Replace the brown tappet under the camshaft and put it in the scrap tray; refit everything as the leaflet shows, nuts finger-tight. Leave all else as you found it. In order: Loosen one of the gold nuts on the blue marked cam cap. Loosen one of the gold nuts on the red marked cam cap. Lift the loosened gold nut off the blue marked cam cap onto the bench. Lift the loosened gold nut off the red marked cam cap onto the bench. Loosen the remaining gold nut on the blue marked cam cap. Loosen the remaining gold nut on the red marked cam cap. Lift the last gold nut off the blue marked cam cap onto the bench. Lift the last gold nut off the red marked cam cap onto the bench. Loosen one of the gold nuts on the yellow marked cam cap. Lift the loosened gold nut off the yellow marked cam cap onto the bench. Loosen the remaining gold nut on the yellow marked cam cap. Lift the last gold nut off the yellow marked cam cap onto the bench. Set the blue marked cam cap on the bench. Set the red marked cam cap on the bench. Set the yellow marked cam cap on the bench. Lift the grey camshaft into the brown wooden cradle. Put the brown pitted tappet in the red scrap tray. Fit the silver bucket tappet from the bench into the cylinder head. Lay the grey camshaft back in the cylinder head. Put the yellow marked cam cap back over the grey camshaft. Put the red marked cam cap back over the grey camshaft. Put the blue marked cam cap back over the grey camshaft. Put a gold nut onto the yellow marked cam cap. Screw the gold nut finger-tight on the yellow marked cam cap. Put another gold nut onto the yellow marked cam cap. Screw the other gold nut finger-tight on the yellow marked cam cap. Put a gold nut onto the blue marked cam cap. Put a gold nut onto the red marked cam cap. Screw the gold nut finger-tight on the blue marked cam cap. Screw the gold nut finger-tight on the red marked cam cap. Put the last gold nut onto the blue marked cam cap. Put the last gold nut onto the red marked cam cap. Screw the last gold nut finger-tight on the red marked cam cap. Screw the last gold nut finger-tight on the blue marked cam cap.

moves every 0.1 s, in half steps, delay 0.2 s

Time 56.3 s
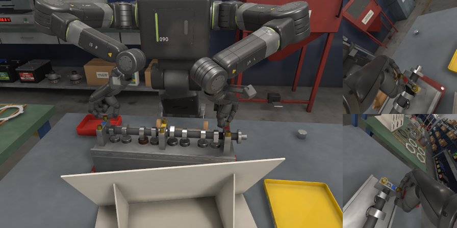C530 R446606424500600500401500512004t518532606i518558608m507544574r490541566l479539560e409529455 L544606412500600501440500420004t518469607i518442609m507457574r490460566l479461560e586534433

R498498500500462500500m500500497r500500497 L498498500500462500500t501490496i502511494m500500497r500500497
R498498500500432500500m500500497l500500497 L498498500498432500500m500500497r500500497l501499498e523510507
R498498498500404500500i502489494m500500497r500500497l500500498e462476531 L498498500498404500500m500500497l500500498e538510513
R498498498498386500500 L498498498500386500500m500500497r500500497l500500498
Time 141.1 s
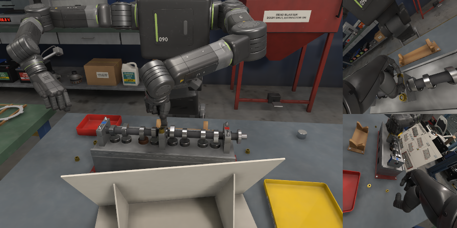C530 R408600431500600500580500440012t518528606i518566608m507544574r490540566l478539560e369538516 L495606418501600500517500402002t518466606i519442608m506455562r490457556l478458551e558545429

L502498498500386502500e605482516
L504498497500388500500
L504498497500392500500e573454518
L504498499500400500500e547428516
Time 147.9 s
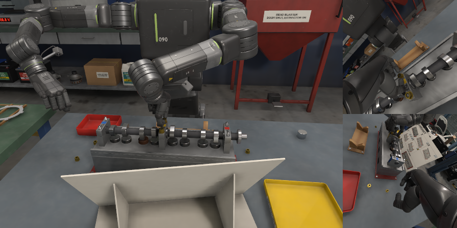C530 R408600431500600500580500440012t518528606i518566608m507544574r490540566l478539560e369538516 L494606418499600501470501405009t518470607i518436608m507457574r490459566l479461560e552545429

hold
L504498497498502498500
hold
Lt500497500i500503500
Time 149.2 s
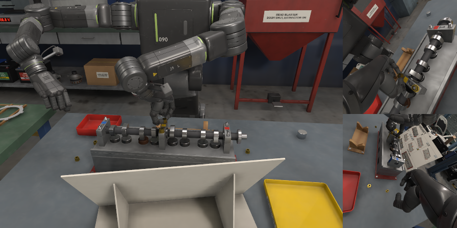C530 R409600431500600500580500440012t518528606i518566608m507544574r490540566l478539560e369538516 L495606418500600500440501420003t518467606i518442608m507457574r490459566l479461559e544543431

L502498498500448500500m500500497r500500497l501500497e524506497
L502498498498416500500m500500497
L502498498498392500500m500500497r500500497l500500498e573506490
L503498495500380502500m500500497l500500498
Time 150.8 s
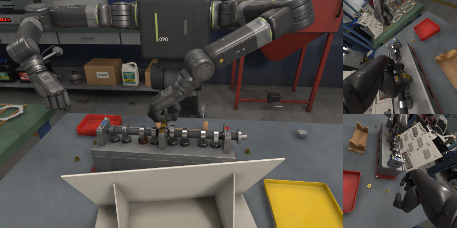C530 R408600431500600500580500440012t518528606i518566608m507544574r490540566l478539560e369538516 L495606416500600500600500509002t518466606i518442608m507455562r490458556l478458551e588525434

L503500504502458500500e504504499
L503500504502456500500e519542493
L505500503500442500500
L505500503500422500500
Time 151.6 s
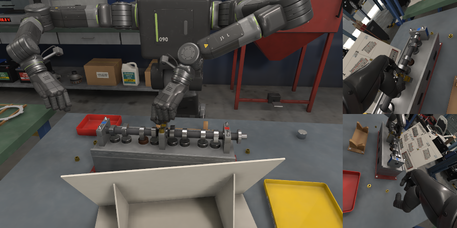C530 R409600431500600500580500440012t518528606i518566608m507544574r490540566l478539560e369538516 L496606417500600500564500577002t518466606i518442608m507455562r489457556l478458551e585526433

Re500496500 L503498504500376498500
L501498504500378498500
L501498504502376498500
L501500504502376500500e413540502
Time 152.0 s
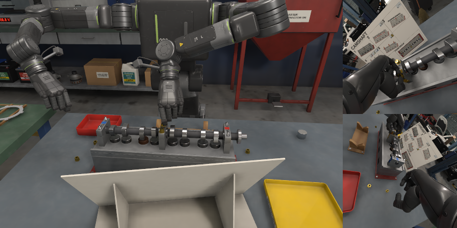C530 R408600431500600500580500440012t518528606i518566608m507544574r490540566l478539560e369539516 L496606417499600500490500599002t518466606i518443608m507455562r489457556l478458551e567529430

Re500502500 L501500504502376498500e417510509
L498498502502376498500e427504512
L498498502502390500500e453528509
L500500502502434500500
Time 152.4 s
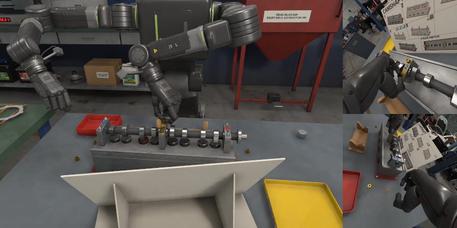C530 R409601431500600501580500440012t518528606i518566608m507544574r490540566l478539560e369539516 L496606418500600499419500559003t517466606i518442608m507455562r489457556l478458551e550535430

L502500502504474499500
hold
hold
L502498500502502502500t501494497i502508496
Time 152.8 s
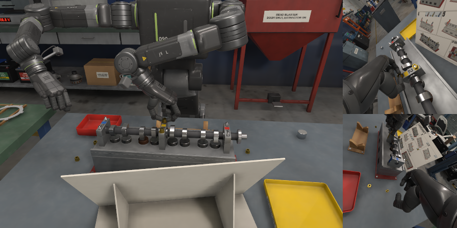C530 R409600431500600500580500440012t518528606i518566608m507544574r490540566l478539560e370538516 L496606418501600499401501512002t517466606i518442608m507455562r489457556l478458551e544538431

L502498500502508502500t500499499i500502499
L502498500502528502500t500501500i500499500e504482499
L504500499502552500500t500502500i499498500
L504498499502582500500t500503500i500498500
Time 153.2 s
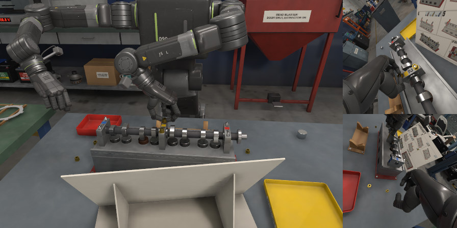C530 R408600431500600500580500440012t518528606i518566608m507544574r490540566l478539560e370538516 L496606418500600499401500514003t517466606i519442608m507455562r489457556l478458551e544538431

L506498501502604500500t500503501i500498500e544462494
L504498501502618500500t500504500i500497500
L504498499500622500500e568456499
L504498499500620500500
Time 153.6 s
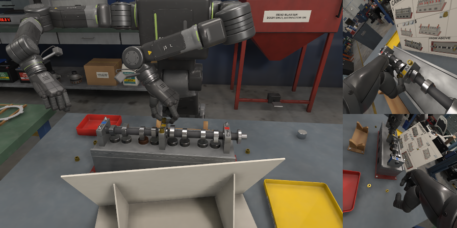C530 R408600431500600500580500440012t518528606i518566608m507544574r490540566l478539560e369538516 L496606417500600500420500560007t517469606i518440608m507455562r489457556l478458551e549532430

L502498500500620500500t500499500i499498500m500501505r500500503l501502503
L502498500500620500500m500502507r500501504l500501503e602480508
L500498498500620502500i500499499m500501508r501502507l500501504e603476516
L500498498502618502500m500500507r500501504l500501502
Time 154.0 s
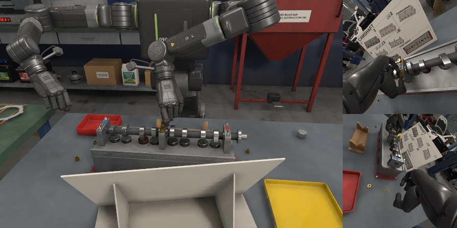C530 R409600431500600500580500440012t518528606i518566608m507544574r490540566l478539560e369538516 L496606417501600500491500600011t517472606i518437608m507455563r489457556l478458551e565525430

L500500500502614502500r500499504l501502504e567476521
L500492498500586502500m500500503r500500502
L500494498501556504500r500500502l501501503
L500500500500538502500
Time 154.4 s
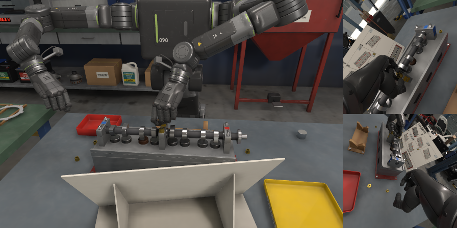C530 R409600431500600500580500440012t518528606i518566608m507544574r490540566l478539560e369539516 L496606417501600500566499575009t517470606i518436607m507456572r490459563l478460556e582521434

L502498500500532502500r500500502l500500502
L502498500500532500500r500501501
L502498500500532500500r500501501e465450509
L502498500500534500500e465454509
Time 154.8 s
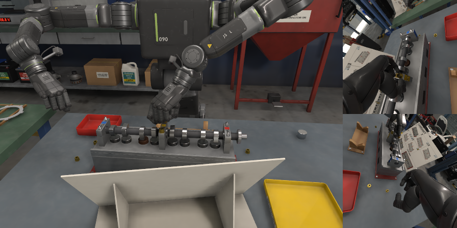C530 R408600431500600500580500440012t518528606i518566608m507544574r490540566l478539560e369538516 L495606417500600500587500549009t517470606i518436607m507456574r490459565l479461559e583516435

L500496498500534500500e494500499
L500498500500536502500
L502498502500538502500
L504498501500540500500e547596488
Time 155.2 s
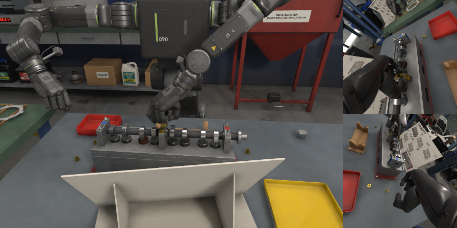C530 R408600431500600500580500440012t518528606i518566608m507544574r490540566l478539560e369538516 L495606417501600500596500528009t517470606i518436607m507456574r490460566l478461560e579510436

L502498502500542500500
Re502500500 L500500502500542500500e519582493
L498498502500554500500e501584492
L501498504500578500500
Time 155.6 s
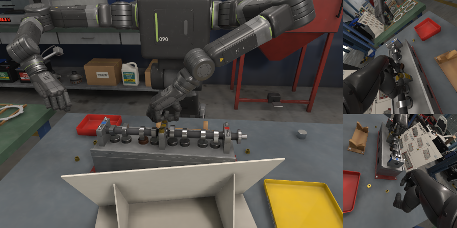C530 R409600431500600500580500440012t518528606i518566608m507544574r490540566l478539560e370538516 L495606417500600500600500505009t517470606i518436607m507456574r490460566l478461560e588527434

L503498504500598500500
L501500504500614502500
L499498504500620500500e394526480
L499498506500622500500
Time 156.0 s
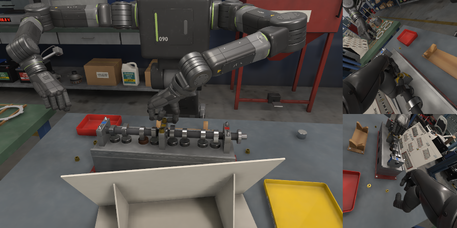C530 R408600431500600500580500440012t518528606i518566608m507544574r490540566l478539560e369538516 L495606417500600500593500463009t517470606i518436607m507456574r490460566l478461560e585542432

L501498506500622500500e378498491
L503498506500622498500
L505498503498622498500e388486505
L505498503498622498500
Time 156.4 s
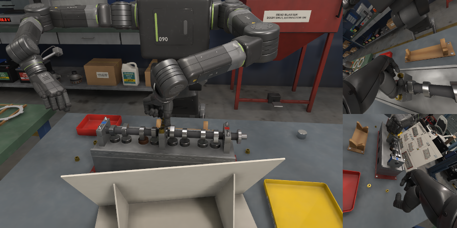C530 R408600431500600500580500440012t518528606i518566608m507544574r490540566l478539560e369538516 L494606418499600501528501404009t517470606i518436607m507456574r490460566l478461560e564546429

L505498503498610498500
L504498501498566498500
L504496499496526499500
hold
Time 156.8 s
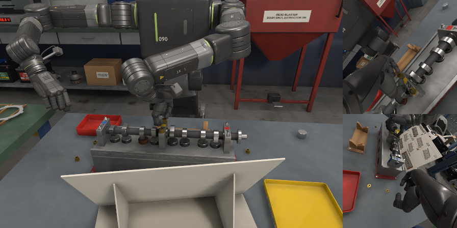C530 R408600431500600500580500440012t518528606i518566608m507544574r490540566l478539560e370538516 L494606418499600502450501414009t517470606i518436607m507456574r490460566l478461560e546545430

L504498501498500498500
Lt500499500i500501500
Lt500495500i500505500
hold
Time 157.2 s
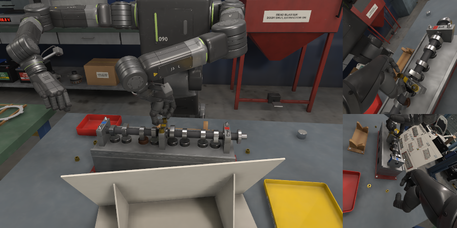C530 R409600431500600500580500440012t518528606i518566608m507544574r490540566l478539560e370538516 L495606418500600500440500420009t517470606i518436607m507456574r490460566l478461560e545544431

Li500505500
Lt501500500i500505500
Lt500503500i500501500
Lt501498498i501503498m500500499r500500499l501499499
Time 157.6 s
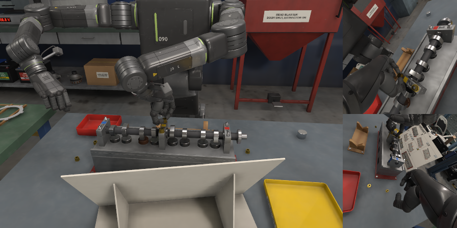C530 R408600431500600500580500440012t518528606i518566608m507544574r490540566l478539560e370538516 L495606418500600500440500420003t517467607i518440608m507456574r490460566l478461560e545544431

Lt501493496i502507496m500500497r500500497l501500497
Lt501490495i502509494
L502498500500482500500m500500497r500500497l501500497e504496499
L502498500500458500500t501490496i502511494m500500497r500500497l501499497
L502498498500424500500i502511495m500500497
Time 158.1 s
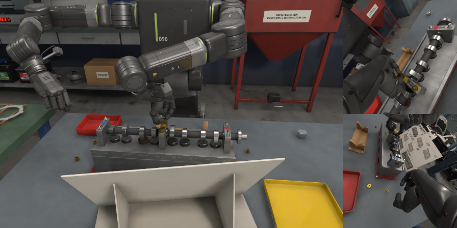C530 R408600431500600500580500440012t518528606i518566608m507544574r490540566l478539560e370538516 L495606418500600500440500420002t518466605i519442607m507456571r490460564l479461557e545544431

L502498498498398500500m500500497r500500497l500500498e563512489
L503500495498382500500m500500497r500499497l500500498
L503500495500378502500e606504495
L504500497500376502500i500511494m500500497r500499497l500499498
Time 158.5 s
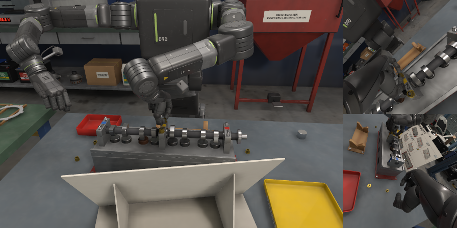C530 R408600431500600500580500440012t518528606i518566608m507544574r490540566l478539560e370538516 L494606418501600500481500402001t518466606i521442608m507456568r490460560l479460555e552545429

L504498497500376502500e618494510
L506498497500376500500
L506498497498378500500m500499498r500499499l500499499e600468521
L504498499498390502500e577448520
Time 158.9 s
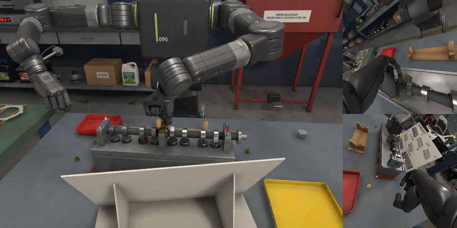C530 R409600431500600500580500440012t518528606i518566608m507544574r490540566l478539560e370538516 L494606417501600500551500414001t518466606i521442608m507456565r490459558l479460552e573545430

L504500499498410502500e549434516
L504500499500422502500r499499499
L504498499500430502500e501420510
L504498501500438502500
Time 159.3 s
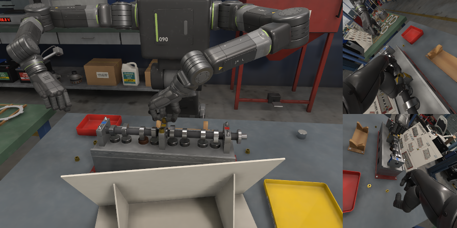C530 R409600431500600500580500440012t518528606i518566608m507544574r490540566l478539560e369538516 L495606417501600500597499475002t518466606i521442608m507455563r490458556l478459551e588536433

L504500501500446500500e485438506
L505500503500448500500e496484503
L505500503500448500500e512526498
L505500503502434500500e519572493
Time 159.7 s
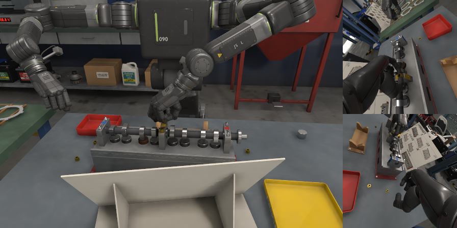C530 R408600431500600500580500440012t518528606i518566608m507544574r490540566l478539560e370538516 L495606417500600500597500525002t518466606i521442608m507455563r490458556l478459551e587522435

L505500503502414500500e505592489
L505500503500396500500
L505500503498384498500
L503498504500380498500e406522475
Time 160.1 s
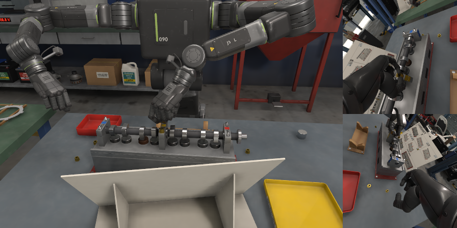C530 R409600431500600500580500440012t518528606i518566608m507544574r490540566l478539560e369538516 L496606417500600501577500564002t518466606i521442608m507455563r490458556l478459551e590532434

L503500504500378500500e390514479
L503498504500376500500e383514486
L503498504500376498500e386516491
L501500504502376498500t503490495r500499500e385492500
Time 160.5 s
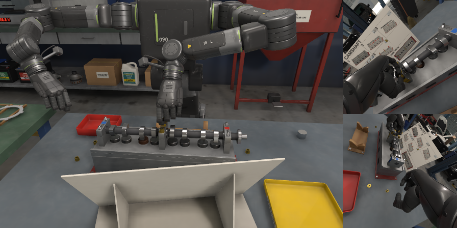C530 R408600431500600500580500440012t518528606i518566608m507544574r490540566l478539560e370538516 L496606417499600500508500600002t518466606i521443608m507455563r490458556l478459551e575538430

L501500504502376498500e394472506
Re500498500 L501498504502378498500e403454513
L500498502502378500500e423482513
L498498502502394500500e455522508
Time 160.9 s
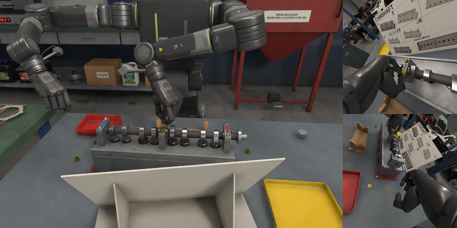C530 R408600431500600500580500440012t518528606i518566608m507544574r490540566l478539560e370537516 L496606418499600499431500573002t518466606i521443608m507455563r490457556l478459551e554537429

L500498502504436499500
hold
hold
hold
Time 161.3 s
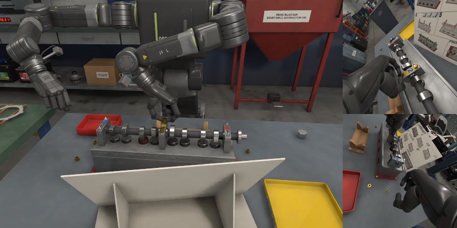C530 R408600431500600500580500440012t518528606i518566608m507544574r490540566l478539560e370538516 L496605418500600499401500514002t519466606i521443608m507455563r490457556l478459551e544538431

L502498500502502500500t502492496i500509494
L502498500502508500500t501497499i500504498
L502498500502528500500t500501500i501500500e498478500
Re500504502 L504498499502552502500i501499500e508464499
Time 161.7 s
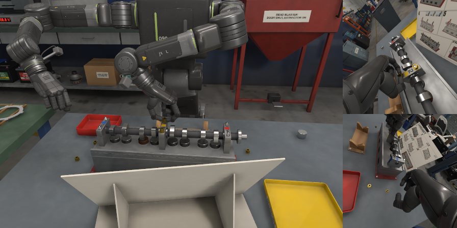C530 R408600431500600500580500440012t518528606i518566608m507544574r490540566l478539560e370538516 L496605418500600499401501512002t519466606i520443608m507455563r490457556l478459551e544538431

L504498499502582500500t500502500i500498500
L504496499502604500500t500503500i500497500e540458497
Re500500500 L506500501502618500500t500505500i500496500
L506498499500620500500t500505500
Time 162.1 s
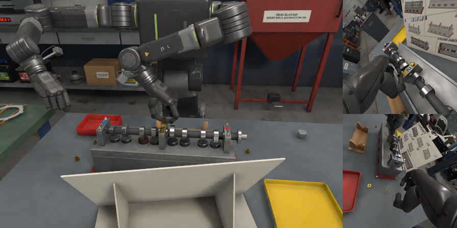C530 R408600431500600500580500440012t518528606i518566608m507544574r490540566l478539560e369538516 L496605418500600499410500544004t519467606i521441609m507455563r490457556l478459551e546532430

L504502501500620500500
L500494500500620500500t500499500i499498500m500501503r500502502l500501501e593474503
L500498500500622500500t499497500i498498499m500501506r500503504l501503503
L500498498500622502500i497499499m500500507r500502507l501502505e603478516
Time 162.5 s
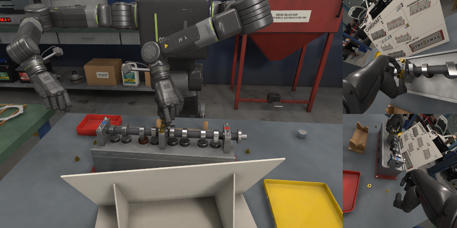C530 R409600431500600500580500440012t518528606i518566608m507544574r490540566l478539560e370538516 L496606417500600500470500595012t519473606i521437609m507455563r490457556l478459551e560526430

L502498500502620502500m500500506
L502498500502614502500m499500506r500500504e568470523
L500496498500588502500r500500502l500500502
L500496498500556502500r500500502
